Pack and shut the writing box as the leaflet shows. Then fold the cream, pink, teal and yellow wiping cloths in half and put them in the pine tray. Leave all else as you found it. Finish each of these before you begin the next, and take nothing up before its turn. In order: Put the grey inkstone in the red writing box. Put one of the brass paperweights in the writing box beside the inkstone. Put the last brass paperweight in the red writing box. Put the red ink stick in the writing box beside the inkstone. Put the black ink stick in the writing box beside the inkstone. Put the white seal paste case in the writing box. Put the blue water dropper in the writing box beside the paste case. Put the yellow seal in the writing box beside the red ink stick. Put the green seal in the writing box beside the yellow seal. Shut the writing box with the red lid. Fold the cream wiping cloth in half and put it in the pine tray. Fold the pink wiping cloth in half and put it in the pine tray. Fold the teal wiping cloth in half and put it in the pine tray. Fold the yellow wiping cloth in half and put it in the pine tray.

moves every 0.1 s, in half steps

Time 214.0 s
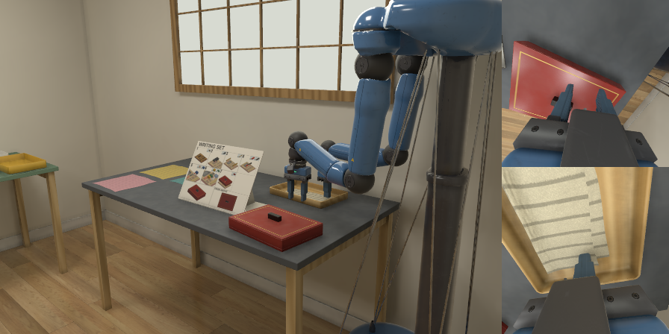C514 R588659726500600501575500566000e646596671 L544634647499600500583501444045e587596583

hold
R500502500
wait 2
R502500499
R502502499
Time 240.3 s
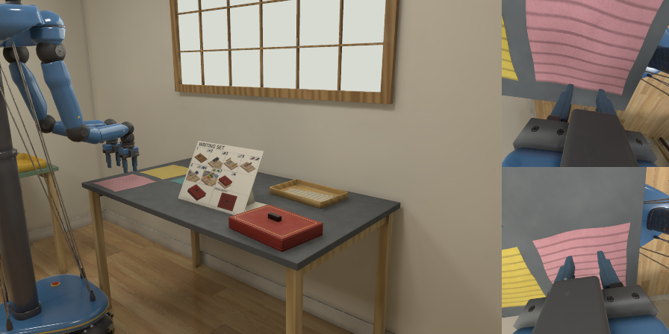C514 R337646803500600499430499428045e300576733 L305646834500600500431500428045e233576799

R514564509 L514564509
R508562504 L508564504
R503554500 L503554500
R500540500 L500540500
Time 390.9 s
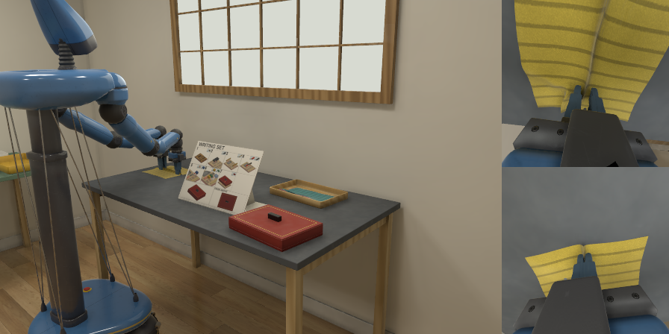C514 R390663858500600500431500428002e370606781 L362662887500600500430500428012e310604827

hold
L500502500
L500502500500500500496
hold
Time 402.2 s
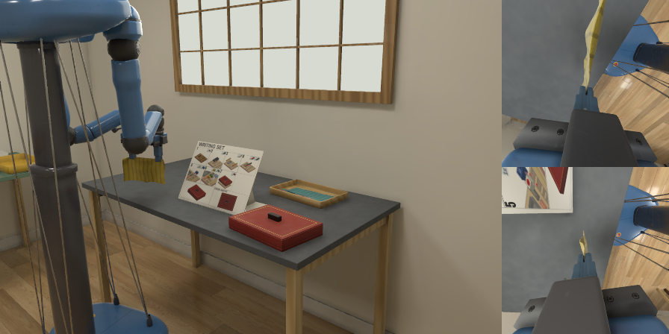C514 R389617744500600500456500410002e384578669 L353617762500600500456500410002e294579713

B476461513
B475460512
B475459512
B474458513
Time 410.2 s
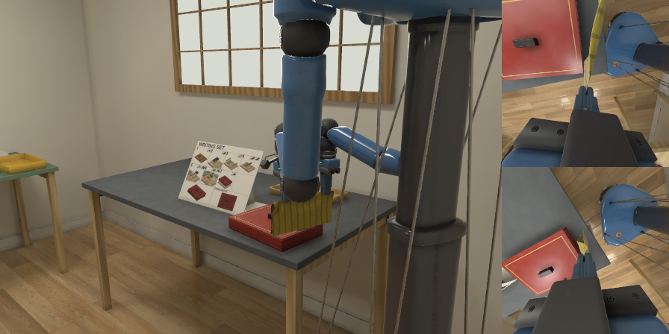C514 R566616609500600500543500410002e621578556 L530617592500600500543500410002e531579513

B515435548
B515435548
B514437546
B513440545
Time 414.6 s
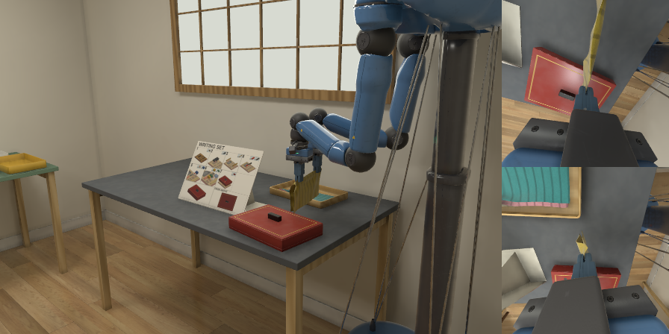C514 R569617684500600500582500443002e644578669 L546617651500600500582500443002e588579586

R500500518500492500500 L509498513498492496500
R500500536500488500500 L515498526497488495500
R502498553502482499500 L521498538496482493500
R501498564502478499500 L529498548493478490500
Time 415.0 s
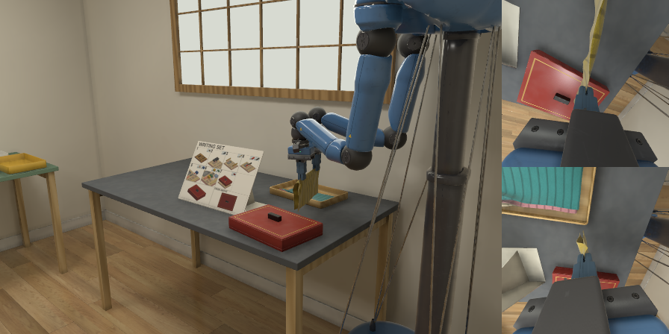C514 R569616693500600500589500453002e643578670 L550616658505600498588495453002e586578590

R501498569500474500500 L533496553494474487500
R500496572500472500500 L535496556496472487500
R499496570500472500500 L535496556496472488500
R500496567502474499500 L536496558496474488500
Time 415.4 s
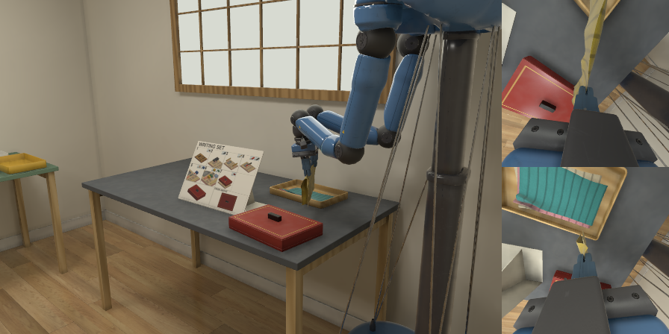C514 R569616709500600499596500473002e639577674 L558616670515599496595485473002e582575601

R498496568503474501500 L536496558497474486500
R498496568500472500500 L535496561499472485500
R500496567500472500500 L535496561500472487500
R499496565502472499500 L535498561500474487500
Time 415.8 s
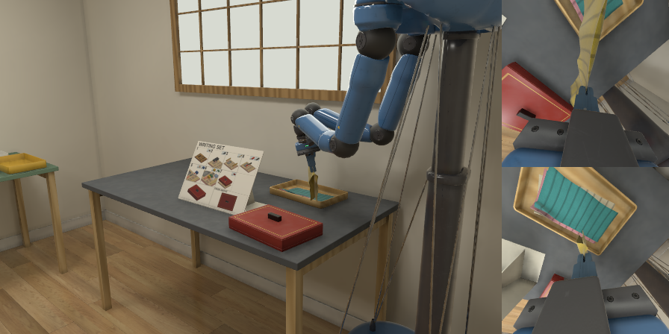C514 R568615724500600500600500493002e634576680 L566615684526597498596474493002e580572610

R498498564502472499500 L536496563500474487500
R498496564500474500500 L537496564500472487500
R500496563501474502500 L537496564502472486500
R499496561501472502500 L538496566503472487500
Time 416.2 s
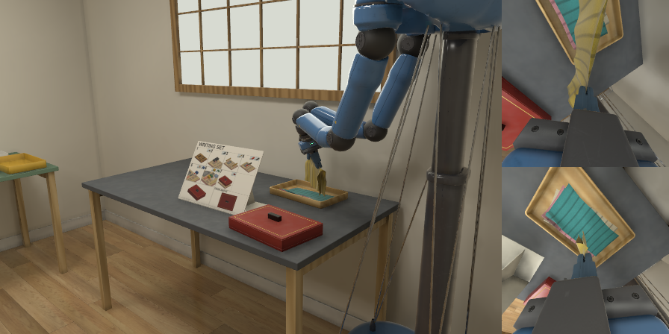C514 R568615738500600500599500514002e629573687 L574615698535593505592464513002e579568619

R498496559500472500500 L536496567503472487500
R498496559502474499500 L536496567504474487500
R498498559502474499500 L534496568504474487500
R499496556500472500500 L532498569505472488500
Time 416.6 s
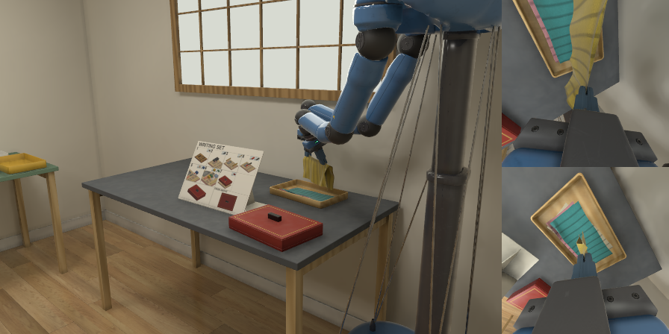C514 R568614751500600500594500534002e624569695 L582614713542589515584455531002e579563627

R501496555500472500500 L533498571507472487500
R501496555501474502500 L535496570507472487500
R500496554501474502500 L534496572508472489500
R502496553502474499500 L534496572508474489500
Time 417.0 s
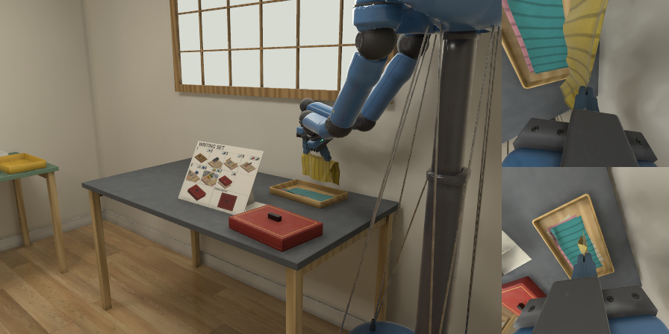C514 R568614763500600500585500553002e621565703 L589614729545584528571446545002e580559634

R503496550502474499500 L531496572508474489500
R503496546500476500500 L528496564509476491500
R501498538500480500500 L521498555508480494500
R502498526500486500500 L515498539506486495500
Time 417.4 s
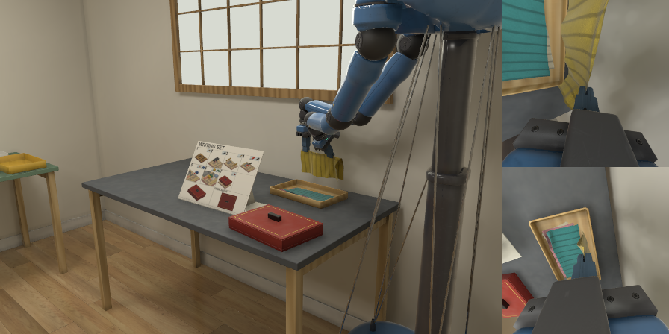C514 R568613773500600500575500566002e619560710 L595613743545580540559440553002e582553641

R501496515501492502500 L509498522503492496500
L504498509502496499500
R500498500
hold
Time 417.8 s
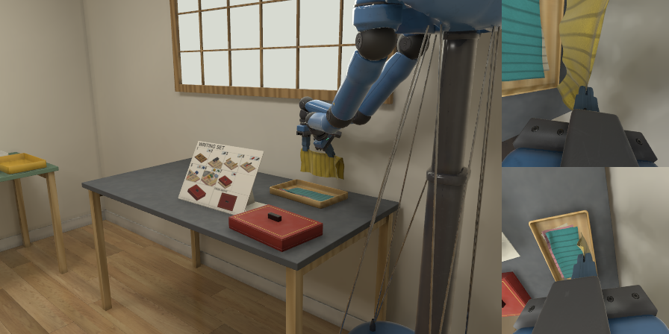C514 R568613774500600500573500568002e618559712 L596613745545579542557438554002e582551643

hold
R500500500 L500502500
R500510500e498508501 L500510500e500510500
R500526500e498524501 L500524500e499528498
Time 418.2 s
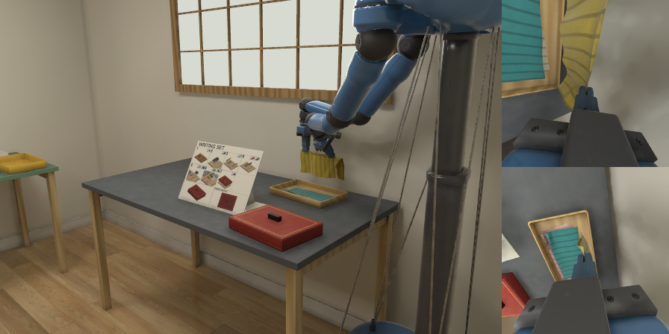C514 R568615774500600500573500568002e618560712 L596615745545579542558438554002e582552643

R500540500500498500500e500538500 L499540498e500540500
R500548500e500542500 L500550500e499540503
R500550500e500542500 L500550500e499538503
R500544500e500540500 L500542500e500540500
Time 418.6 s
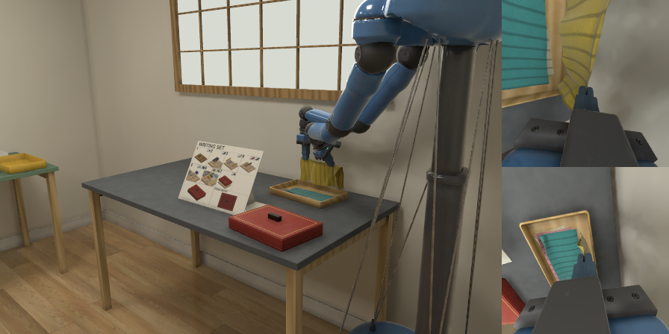C514 R568626774500600500573500569002e618568712 L596626745545579542557438554002e582560643

R500538500e500540500 L500536500e500542500
R500528500e498540501 L502528499e501544497
Re498526501 L502514499e500532496
hold
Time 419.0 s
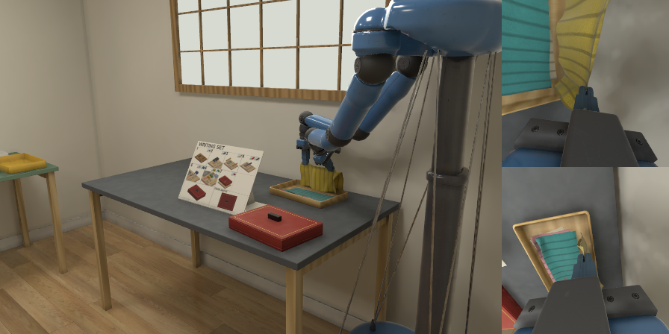C514 R568630774500600500573500569002e618577712 L596630745545579542558438554002e582569642

hold
R501500497
hold
hold
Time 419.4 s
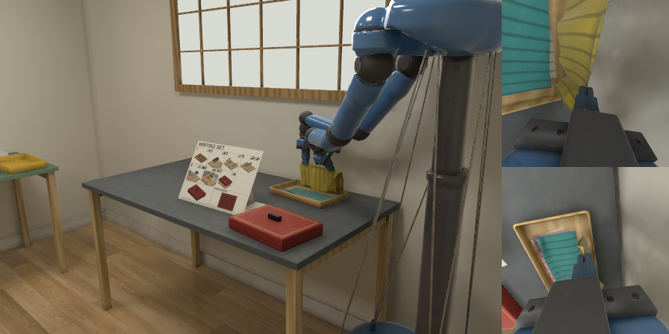C514 R568630774500600500573500569002e618576712 L596630745545579542558438554002e582569643

R499504498 L496502497
R496508496500502500500 L493504495498500501500
R488512490 L489510492496500502500
R484516486 L485516487497500504500
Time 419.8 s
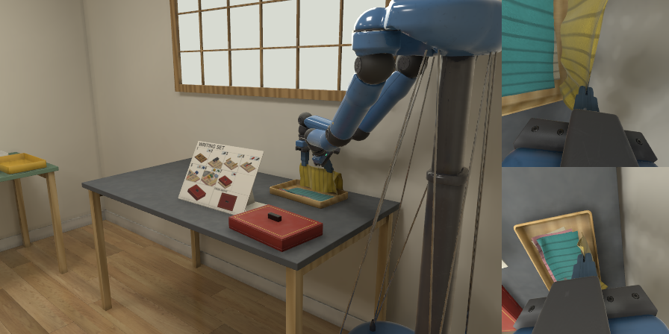C514 R566632773500600500573500568002e618577711 L594632743544580541558440555002e582569642

R480520483 L480520483496500504500
R479522481 L477524480494500505500
R478522482 L477524480495500507500
R477524480 L479524479496500506500
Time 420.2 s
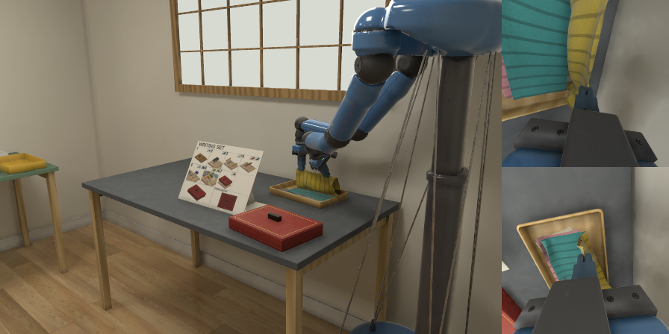C514 R562638769500600500573500568002e616576710 L589637739540583538561445557002e581570641

R477524480 L479524481496500504500
R477522480 L479524481494500505500
R477522480 L477524480494500505500
R479524481 L477524480496500504500
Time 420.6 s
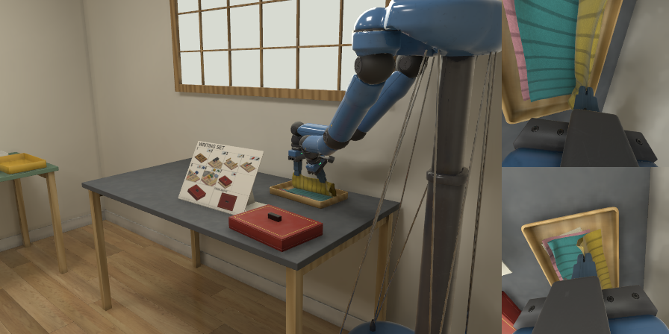C514 R557643764500600500573500568002e613576708 L584643735537586534563449559002e579571640

R479524479 L479522479496500504500
R479522479 L479522479495500507500
R479522479 L479524479495500507500
R477522480 L479524479496500504500
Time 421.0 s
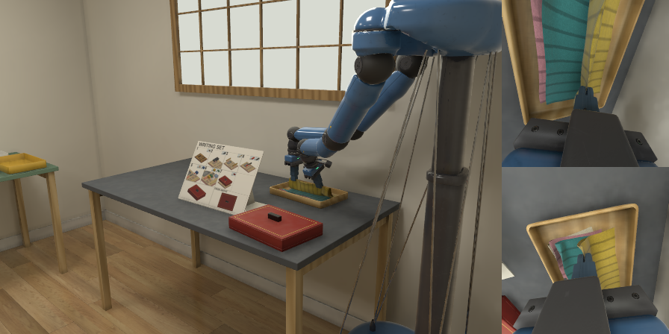C514 R552648760500600500573500568002e610575707 L579648731534589531565454560002e578572638

R477522480 L477522480496500504500
R477522480 L477520480496498504500
R479520481 L480520483496500504500
R484516486 L483518484497500504500
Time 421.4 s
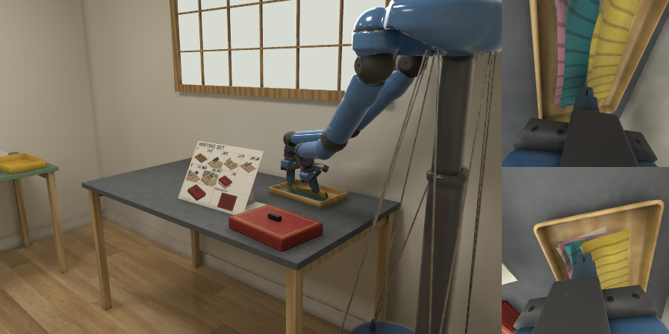C514 R547653756500600500573500568002e607573707 L574653727531591528566458562002e577572637

R488510490 L487510488497500504500
R494506492 L495506494
L498502496
R500500500
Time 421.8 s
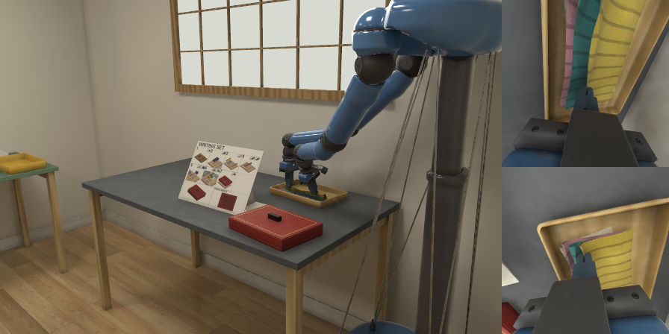C514 R546654754500600500573500568002e605572706 L573654725530591528567459562002e576573637

L500500500
hold
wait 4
L501498502
hold
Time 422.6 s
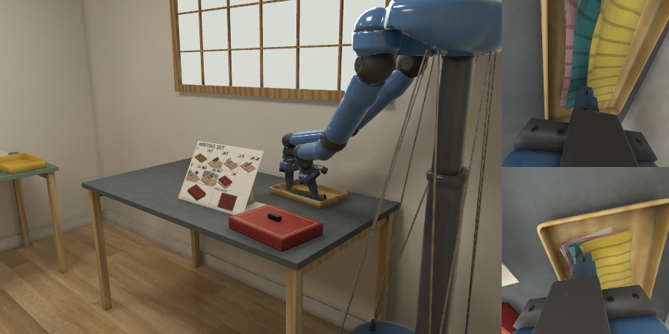C514 R546654755500600500573500568002e605571707 L573654725530591528567459562002e576573637

hold
hold
R499498498499498498500 L498500496
R496498497 L497500495500498500500
R496498496 L497500495
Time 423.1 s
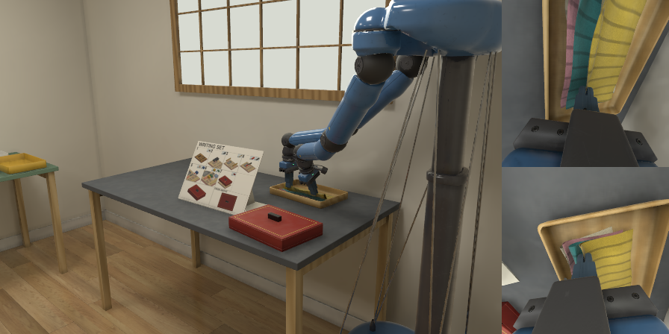C514 R545654754501600500573500568002e604571707 L573654725530591528566459563002e576573637

R495498494 L495500494
R495498494 L495500494
L497500495
R497498499
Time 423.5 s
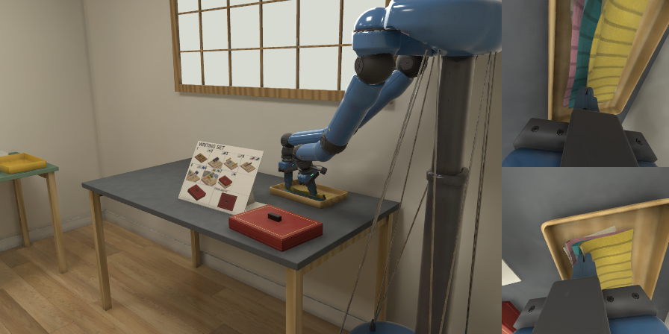C514 R544654753501600500573500568002e604571706 L572654724530591528566459563002e576574635

hold
L500498500
hold
R500500500500500500526 L500500500500502500526
hold
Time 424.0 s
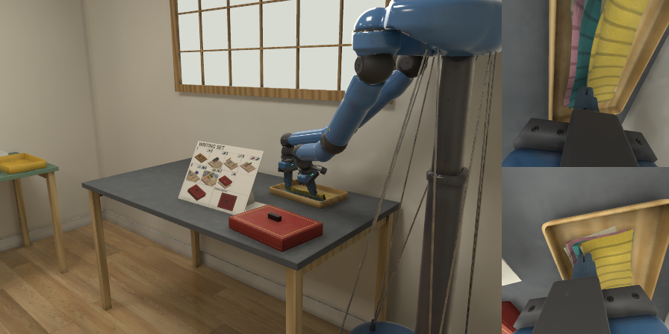C514 R544654753501600500573500568002e604570707 L572654724530591528566459563002e576574635

hold
hold
hold
hold
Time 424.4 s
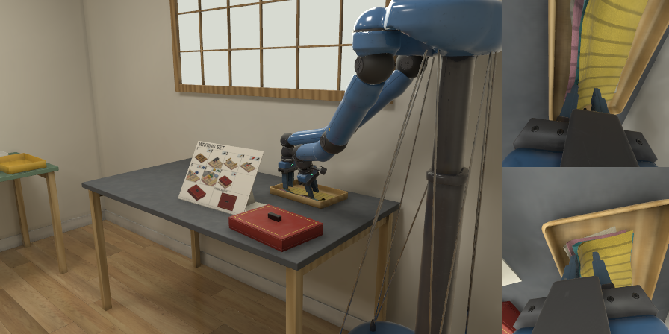C514 R544654753501600500573500568028e604570707 L572654724530591528567459562028e576574636

hold
hold
R501490497 L500488500
R501478497 L499476498
R499458498 L498458496502498499500
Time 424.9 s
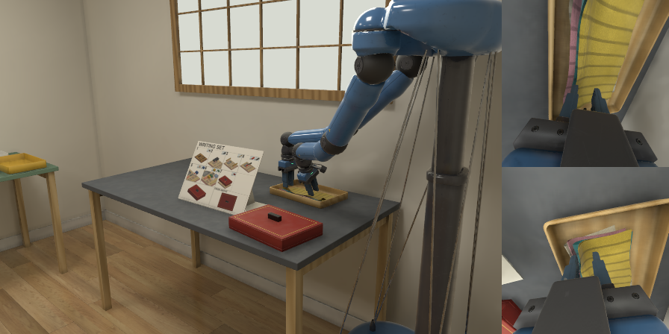C514 R544652753500600500573500568028e605571706 L572652724530591528567459562028e576575634

R500442496503500501532 L499442494502500499532
R502438486503504501500 L496436482500506500500
R508444476500510500500 L490442467499512503500
R512462470500520500500 L488462453498520505500
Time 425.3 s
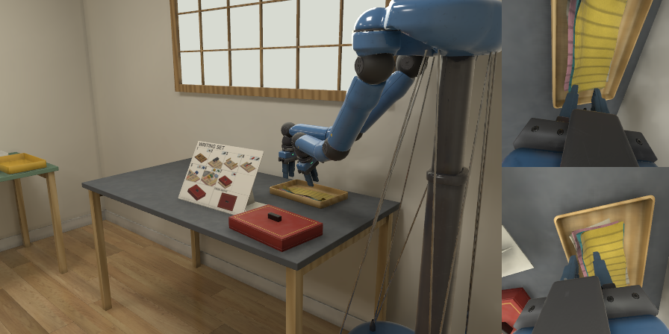C514 R545639750500600501575500566038e608576702 L570639720530591527569459559028e577580628

R514480466500528500500 L484484441496528506500
R516492461499530498500 L483496435495530507500
R517498458499530498500 L484498432496530509500
R519498457500532500500 L483498430494532510500
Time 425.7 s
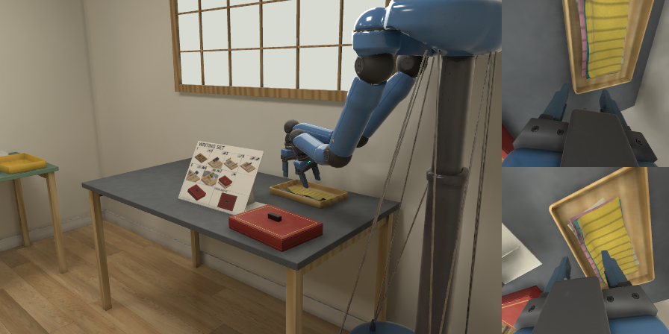C514 R548636742500600501588499548060e613582696 L567636706530594518583465544060e577584621

R519498457500532500500 L483498430494532510500
R519498457498530501500 L481498431496530509500
R519498457498530501500 L481500431496530509500
R520498454500530500500 L481498436496530509500
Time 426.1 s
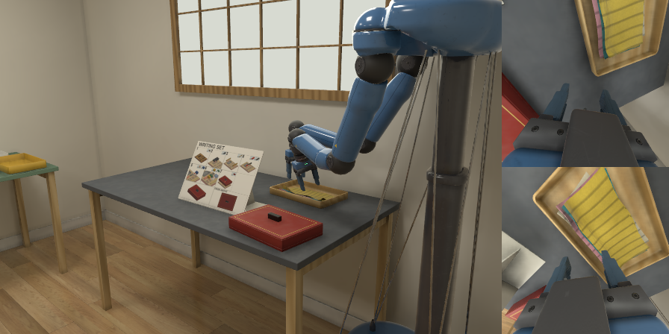C514 R552636733500600500597500525060e619587689 L563636691526596508593473524060e578588613

R521498449500530500500 L479498441496530509500
R522498446500530500500 L478498442498530510500
R522498445500530500500 L479498444499530512500
R523498444500532500500 L479498444499532512500
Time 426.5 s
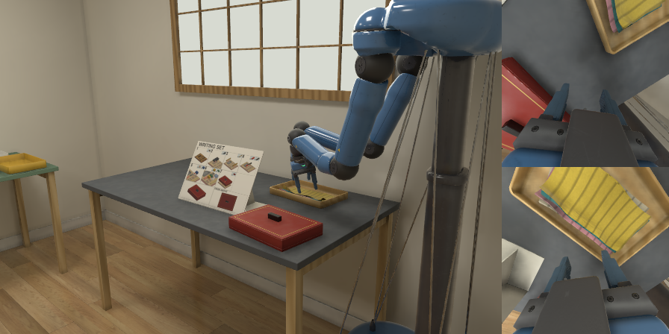C514 R557636721500600501600500502060e626591682 L558635678519598502598481502060e580591606

R525498443500532500500 L478498446500532509500
R523498444499530498500 L478498446500530509500
R522498442497530499500 L478498446501530511500
R522498440498530501500 L479498448501530511500
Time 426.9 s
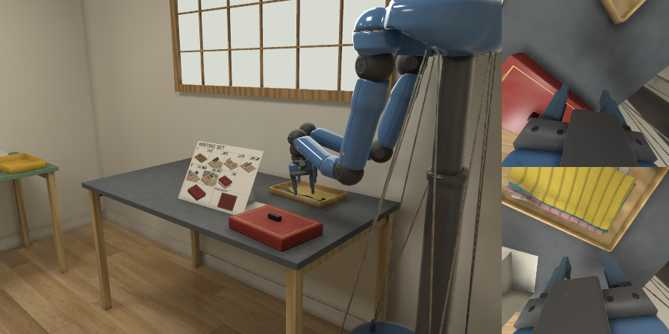C514 R562635708500600501598500478060e633594676 L553635666512599499597488478060e583594598

R522498437500530500500 L478498451501530511500
R523498435500530500500 L479498453503530510500
R522498436500530500500 L480498456504530509500
R520498441500528500500 L482498460502528508500
